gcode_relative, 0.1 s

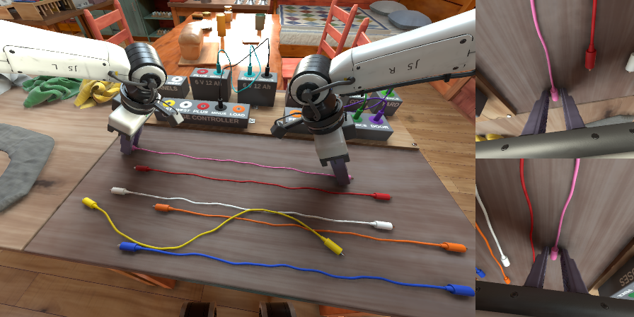R 415 -252 17, -9 -52 -85, 98 -19 1, 25. L 514 300 17, 10 52 -85, -98 18 0, 25. Base. Head 0 49. Camera 148 0 378, 66 0 -75, 0 -100 0

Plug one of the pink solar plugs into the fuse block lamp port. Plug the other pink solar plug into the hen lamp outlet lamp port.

T1 G91 G1 X0.0 Y0.0 Z0.0 A0.0 B0.0 C0.0 S0.0
T2 G91 G1 X0.0 Y0.0 Z0.0 A0.0 B0.0 C0.0 S0.0
